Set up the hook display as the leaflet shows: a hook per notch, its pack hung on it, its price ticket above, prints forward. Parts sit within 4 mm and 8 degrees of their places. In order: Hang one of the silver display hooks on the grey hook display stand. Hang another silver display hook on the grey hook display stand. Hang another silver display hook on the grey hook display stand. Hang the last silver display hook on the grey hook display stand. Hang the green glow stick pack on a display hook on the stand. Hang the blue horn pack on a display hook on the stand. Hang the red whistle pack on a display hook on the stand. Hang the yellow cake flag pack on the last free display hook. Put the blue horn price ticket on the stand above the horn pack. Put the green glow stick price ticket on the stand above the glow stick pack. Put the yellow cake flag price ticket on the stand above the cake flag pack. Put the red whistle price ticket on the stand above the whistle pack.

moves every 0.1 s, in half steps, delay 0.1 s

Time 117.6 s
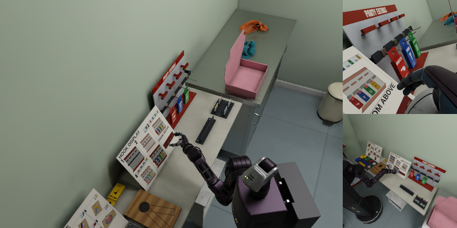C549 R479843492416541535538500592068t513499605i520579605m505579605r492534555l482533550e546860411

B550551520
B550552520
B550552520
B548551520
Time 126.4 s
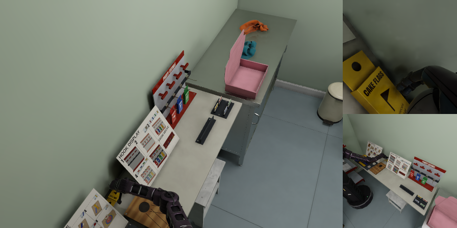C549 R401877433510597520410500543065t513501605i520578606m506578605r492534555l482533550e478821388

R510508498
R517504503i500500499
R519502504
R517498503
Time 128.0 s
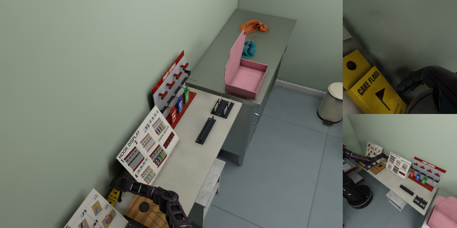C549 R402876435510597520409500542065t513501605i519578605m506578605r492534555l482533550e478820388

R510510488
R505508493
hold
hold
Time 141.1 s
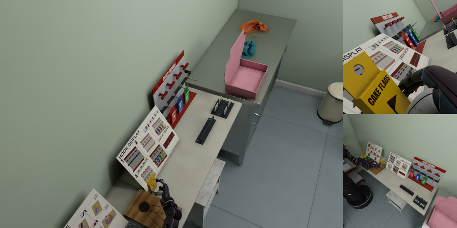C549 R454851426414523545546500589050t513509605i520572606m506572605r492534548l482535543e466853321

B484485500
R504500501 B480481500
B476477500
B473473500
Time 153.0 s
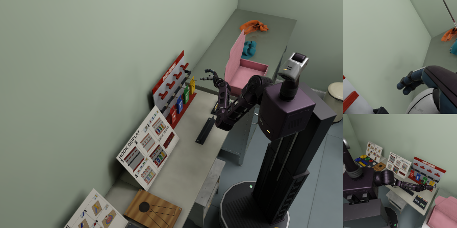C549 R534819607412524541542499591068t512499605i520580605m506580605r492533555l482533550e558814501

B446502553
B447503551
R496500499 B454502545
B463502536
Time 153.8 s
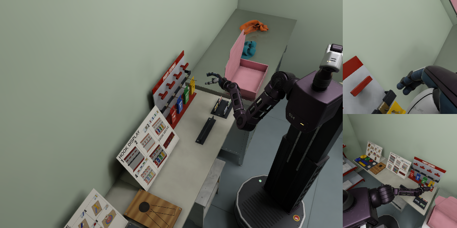C549 R539818596405523521521499598068t512499605i520580605m506580605r492533555l482533550e583814497

hold
hold
hold
hold
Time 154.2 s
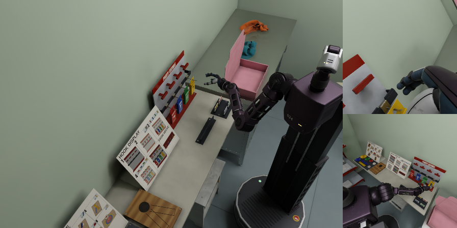C549 R538819596405524521521499598068t512499605i520580605m506580605r492533555l482533550e583814497

hold
hold
Re478488500
Re449468498
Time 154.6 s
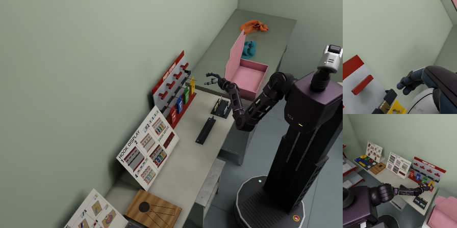C549 R538819596405524521521499598068t512499605i520580605m506580605r492533555l482533550e583814497

Re431454501
Re428446506
Re427440514
Re431434522
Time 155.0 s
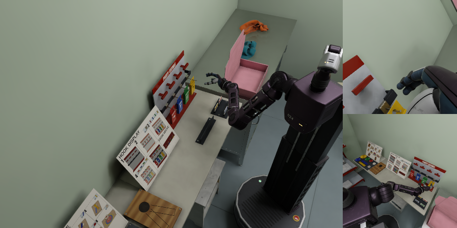C549 R538819596405523521521499598068t512499605i520580605m506580605r492533555l482533550e571806497

Re447446521
hold
hold
hold
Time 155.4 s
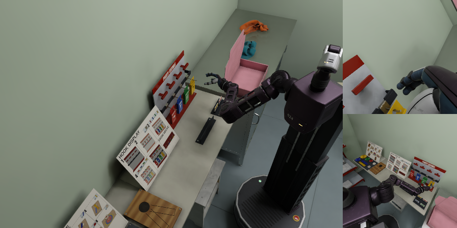C549 R538819596405523521521499598068t512499605i520580605m506580605r492533555l482533550e560796500

R509506494504494491500t500509500i500490500m500490500
R517516491510488480500t500512500i500488500m500488500
R524524489516482466500t500511500i500488500m500488500e531534502
R530530486521478459500t500510500i500488500m500488500e539540503
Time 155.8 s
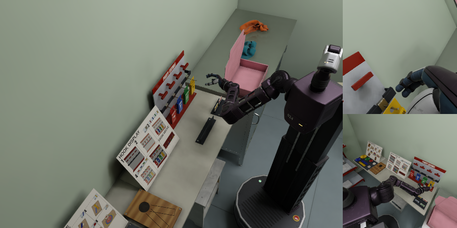C549 R539820595406529518517494598053t512506605i520571605m506572605r492533555l482533550e563799500

R533534481524476455500t500510500i500488500m500488500e547544499
R535538481525474450500t500510500i500489500m500489500e553544498
R535538481525474450500t500509500i500495500m500495500e555542498
R533540479525472450500t500504500i500497500m500497500e555538498
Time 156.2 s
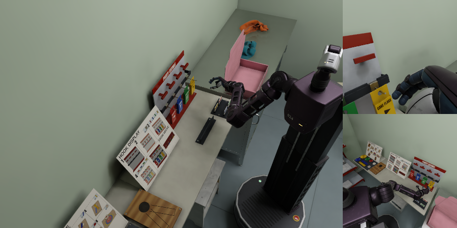C549 R546828592418556510496476597027t512518605i520557605m506557605r492533555l482533550e572807500

R533538479525472450500t501500500
R533538479525474450500t501504499i499496499m500496499r500501499
R533540479525474450500t500501500i500499500m500499500r500501500
R530540478525474450500t500506498i499498499m500498499
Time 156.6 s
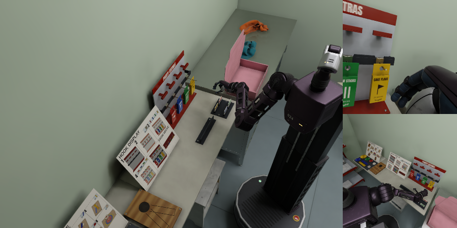C549 R553838588441580509466466588019t513522605i520554605m506554605r492533555l482533550e583815499

R530542478525472448500t500501500i500501500m500501500e544518487
R530542478525472450500e542514486
R530542476525472450500t500498501e527508482
R532542475525474450500e501498475
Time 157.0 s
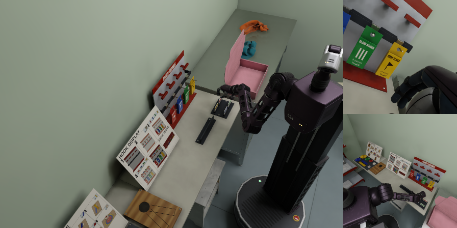C549 R561847584471594516438469572015t513526604i520553605m506553605r492534555l482533550e593819496

R530544476525474450500e482490471
R528550476523474453500e476486472
R524556479520478457500e479486476
R519560484516484466500e482488483
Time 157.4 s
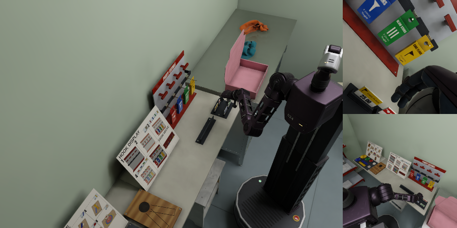C549 R568857580500595530418483554017t513524605i520554605m506554605r492534555l482533550e592818490

R514560489510490480500e485492495
R507556495e487496505
R502546498e494500509
R500534498500500500500
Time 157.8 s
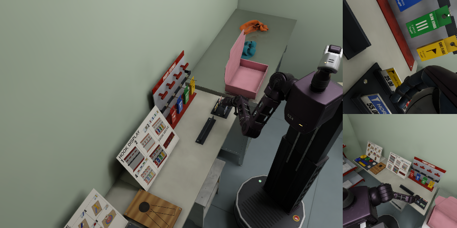C549 R571869578513591538411493546017t513524605i520554605m506554605r492534555l482533550e589816488

R502518498
hold
hold
hold
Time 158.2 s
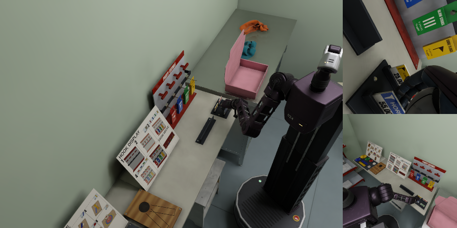C549 R571874578513591538411493546017t513524605i520554605m506554605r492534555l482533550e590816489

R496500499
R494498499500500502500t500506500i500496501m500496501
hold
R500498498t500506500i500495500m500495500
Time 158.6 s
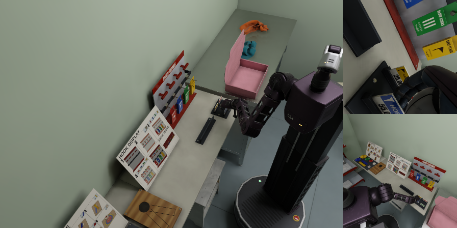C549 R570874578512592538411492546013t513527605i520552606m506552605r492534555l482533550e590816489

Rt500505500i500493500m500494500
Rt500505500i500493500m500494500
Rt500505500i500493500m500494500
R500496498t500503499i500497499m500498499
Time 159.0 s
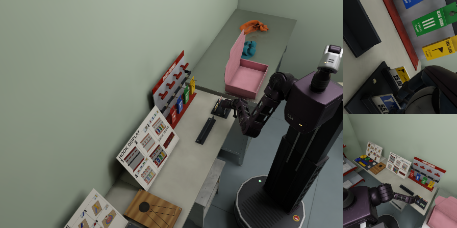C549 R570874578512592538411492546001t513532605i520545606m506546606r492534555l482533550e590816489

R502482498t501507497i499496498m499498498r500500499
R500464498t501511496i498495498m499496497r500500497l500500498
R500446498t501510496
R493434497e470482492
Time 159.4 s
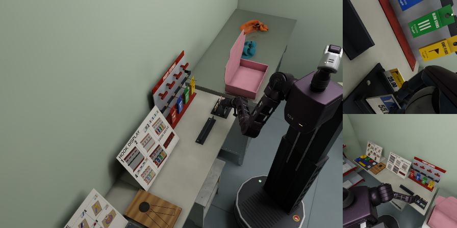C549 R570869578512592538411492546000t513533604i520544606m505545605r492534554l482533549e589816488

R475424495502500500500i499494498r500500498l501500498e453474491
R454420493t501509497r500500498e443464489
R437420492504500497500e437456488
R425424490r500500498l500500498e434448486
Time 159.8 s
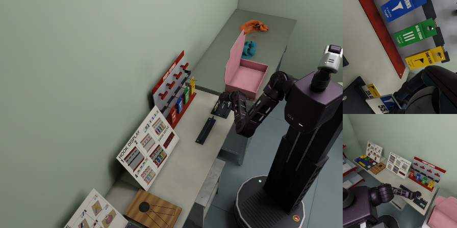C549 R564853577512591539411492546000t513533604i520544606m505545605r492534551l483533546e581811486

R420426489504500499500e436444486
R420426489504500499500e438440486
R420426489504500499500r500501498l500501498e442436487
R420426489504500499500e447434488
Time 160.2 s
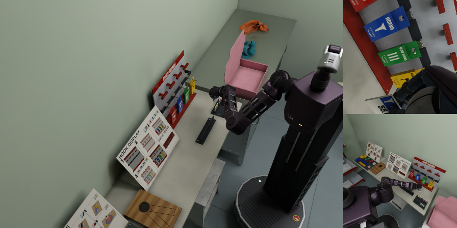C549 R547838575513590542411492546000t512533604i520544606m505545605r492534550l482533545e567799483

R420424489504500499500e449428488
R422426489506500497500
R420426489r499501499l500501499
R422426489504500499500
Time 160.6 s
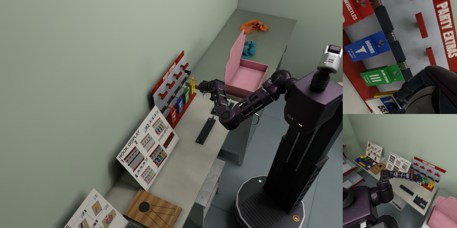C549 R530823574515588544411492545000t512533604i520544606m505545605r492535548l482534543e557785480

R422424489504500499500
R423426491504500499500
R419426491504500499500
R419430493504500499500e476428515
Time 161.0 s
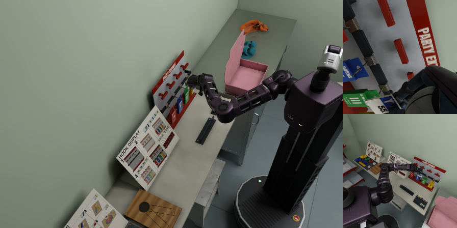C549 R513807572516587546411492545000t512533604i520544606m505545605r491536547l482535543e550770480

R418440500504500499500
R416452508
R419470522
R423488531502498502500
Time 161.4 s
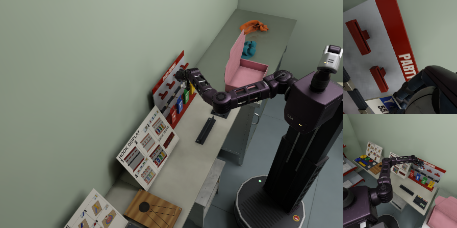C549 R496796573517586548411492546000t512533604i520544606m505545605r491536547l482535542e546757485

R431502534
R445510529
R467520519
R487526507
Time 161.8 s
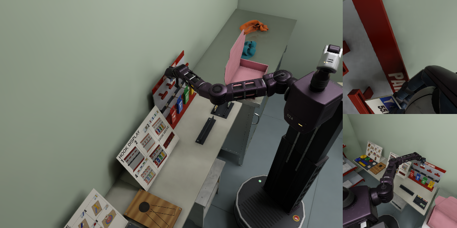C549 R481797579517586549411492545000t512533604i520544606m505545605r491536547l482535542e543758500

R500520500
hold
hold
R504500499
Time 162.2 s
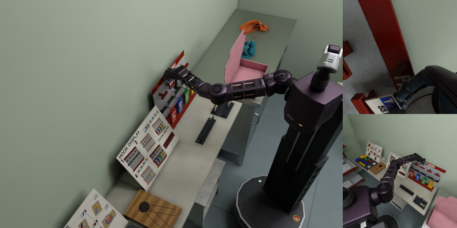C549 R480800580516586549411491545000t512533604i520544606m505545605r491536547l482535542e543761503

hold
R504500499500502502500
R506500499502506508500
R508502498502508508500
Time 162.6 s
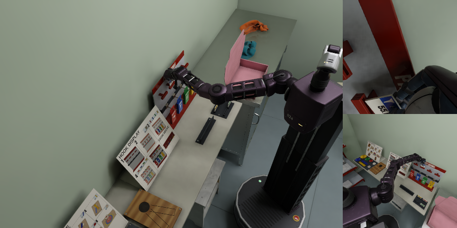C549 R480800580515586549412490546000t512533604i520544606m505545605r491536547l482535542e544761503

R506504499
R504506499
R504506499
R504506499
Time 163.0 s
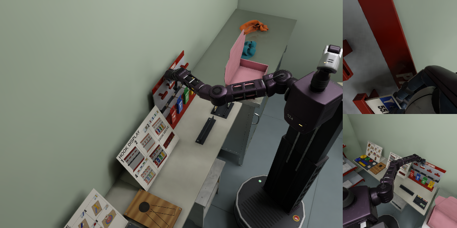C549 R481802580515586549413487548000t512533604i520544606m505545605r491536547l482535542e544763502

R504504497
hold
R501500494
R501500496496500503500t502510497
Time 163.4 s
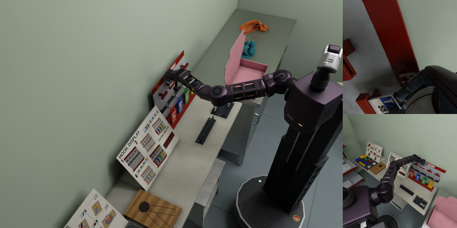C549 R481803580515586549413487548000t512533604i520544606m505545605r491536547l482535542e544763502

R504500497493500505500
R505502503491500506500
R505504505489500504500
R505504505489500504500
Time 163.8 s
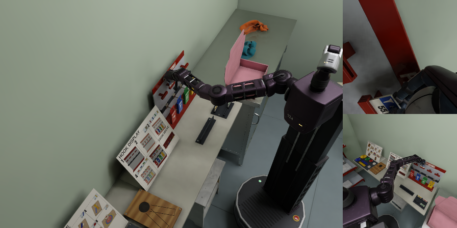C549 R481804580512589544414487549000t513533604i520544606m505545605r491536547l482535542e544763503

R505504503491500504500
R505502503494500501500
hold
hold
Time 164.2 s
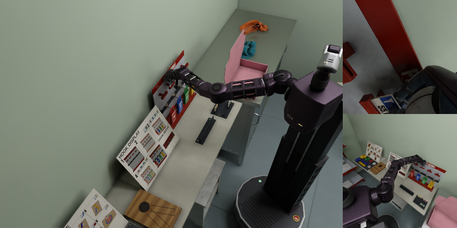C549 R481805581511591539414489550000t513533604i520544606m505545605r491536547l482535542e544761505

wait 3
R506498499
hold
R506498499
hold
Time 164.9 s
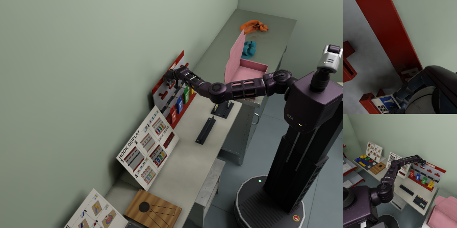C549 R481805581511591539414489550000t513533604i520544606m505545605r491536547l482535542e544761505

hold
Rt502507498i498495498m500497499
Rt501503499i499498499m500499499
Rt500499500i500501500m500501500
Rt500497500i500503500m500503500
Rt500495500i501506501m500505500
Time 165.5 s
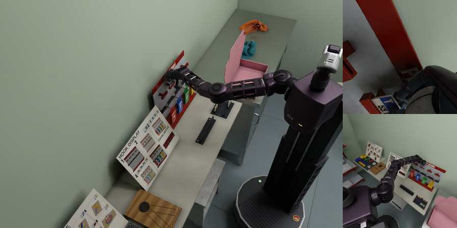C549 R481805581511591539414489550001t513532605i520545606m505546605r491536547l482535542e544761505

Rt500493500i500509500m500507500r500500501l500499503
Rt500496500i500506499m500505500r500499505
Rm500502500l501498505
Rr500499502l500499502
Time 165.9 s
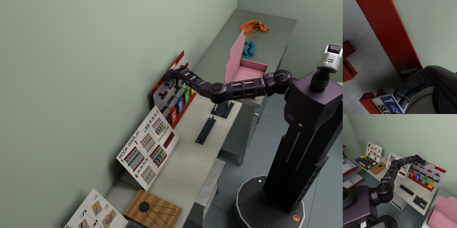C549 R481805581511591539414489550013t512526605i520552606m505551605r491535549l481534545e544761505

Rm500501500r500500502l501498503
R502494500
R502476500m500502500e498480500
R507458497r500500502l500500501
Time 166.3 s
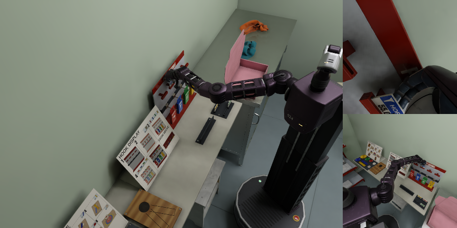C549 R481805581511591539414489550014t513526605i520553605m505551605r491534553l482532548e544761505

R528458484m500503501
R553470471
R580488460m500499500r500500501l500501501
R596504459t500499500i500501500m500501500
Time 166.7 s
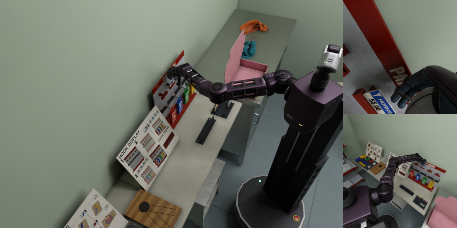C549 R486798578510591539414489549015t513526605i520553605m505554605r491534554l482532549e543755497

R601524474500500498500
R601544495m500501500
R594558512499500496500
R590564521
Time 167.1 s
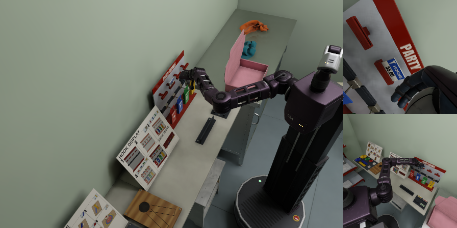C549 R506802573510591539414489549017t513525605i520554605m505555605r491534555l482533550e546758484

R587564526502500498500e513564514
R582558523502498498500
R553536512
R523512504
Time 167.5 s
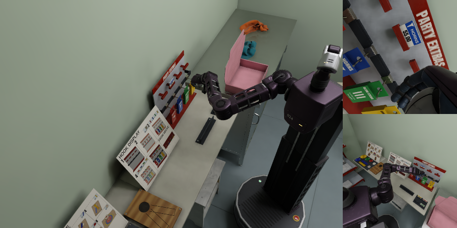C549 R523815578512591540413490548017t513525605i520554605m505554605r491534555l482533550e549772485

hold
hold
hold
hold
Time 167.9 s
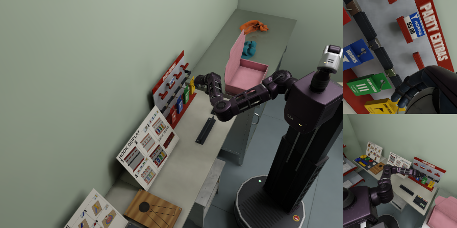C549 R525817578512591540413490548017t513525605i520554605m505554605r491534555l482533550e550774486

hold
R502500498
hold
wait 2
Re505512503
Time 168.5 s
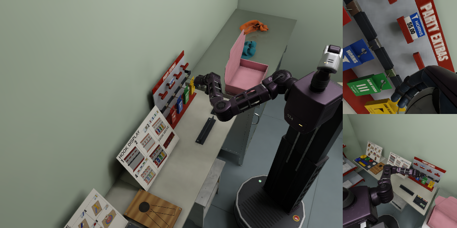C549 R525817578512591540413490548017t513525605i520554605m505554605r491534555l482533550e550774486

Re513534504
Re524554506
Re528560509
Re524548510
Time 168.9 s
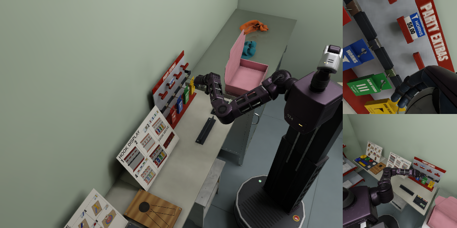C549 R525817578512591540413491548017t513525605i520554605m505554605r491534555l482533550e552780486

hold
hold
hold
R521514504
